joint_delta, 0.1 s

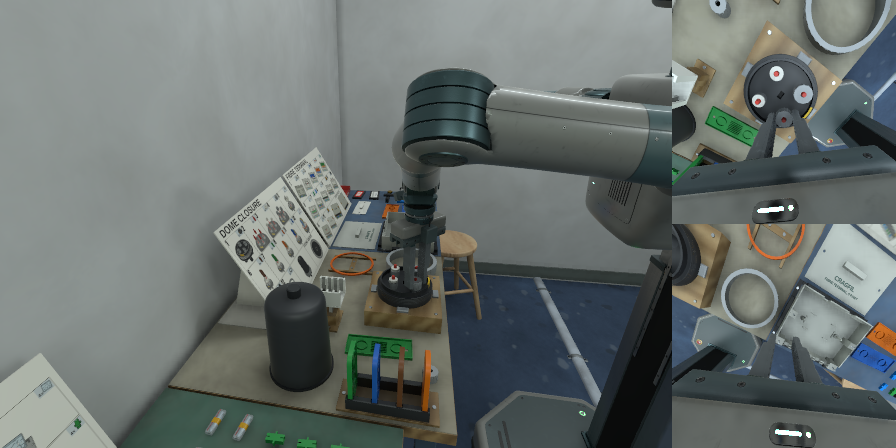R joints 89 59 -94 122 -93 86 44, 505 -303 168, 0 0 -100, 34 -94 0, 30. L joints 103 16 -121 112 -88 60 -135, 509 37 104, 0 0 -100, -73 -68 0, 30. Torso joints 742. Base. Camera 522 797 601, 21 -89 -41, -98 -21 -4

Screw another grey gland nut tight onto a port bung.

L497500504499500504371490 B500500500
